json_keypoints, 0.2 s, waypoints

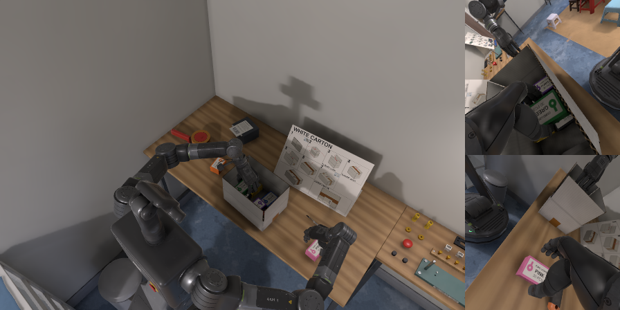R 506 -331 889, 0 -13 -99, 1 99 -13, 76, tips 15 1 125, 21 92 125, 4 92 126, -13 93 122, -28 94 107. L 492 77 937, 0 14 -99, 3 99 14, 50, tips 15 -14 124, 21 -79 125, 4 -79 125, -12 -78 122, -27 -75 110. Base. Camera -134 -522 2273, 42 45 -78, 70 -71 -3
{"right": {"points": [505.7, -315.0, 1007.6, 505.1, -378.7, 895.2, 506.1, -283.6, 882.2], "thumb": [15.1, 1.0, 124.7], "index": [21.2, 92.2, 125.5], "middle": [4.2, 92.0, 125.6], "ring": [-12.6, 92.6, 121.7], "little": [-27.9, 94.1, 107.4]}, "left": {"points": [492.7, 60.4, 1056.2, 493.3, 112.1, 942.3, 491.5, 42.7, 932.4], "thumb": [14.9, -13.7, 124.4], "index": [21.1, -78.8, 125.4], "middle": [3.8, -79.0, 125.3], "ring": [-12.4, -78.3, 121.9], "little": [-27.0, -75.4, 109.6]}, "base": [0.0, 0.0, 0.000]}

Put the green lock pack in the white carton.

{"right": {"points": [506.5, -317.4, 952.2, 505.9, -378.7, 839.3, 506.9, -288.4, 827.1], "thumb": [15.1, 4.0, 124.7], "index": [21.2, 90.2, 125.5], "middle": [4.3, 91.6, 125.6], "ring": [-12.6, 89.6, 121.7], "little": [-27.9, 91.1, 108.4]}, "left": {"points": [485.6, 67.7, 999.2, 485.5, 112.4, 884.4, 484.9, 57.2, 876.4], "thumb": [14.7, -31.6, 121.6], "index": [20.9, -68.3, 124.2], "middle": [4.0, -73.4, 124.2], "ring": [-12.1, -75.6, 121.4], "little": [-27.1, -75.2, 109.6]}, "base": [-0.2, 0.1, 0.000]}
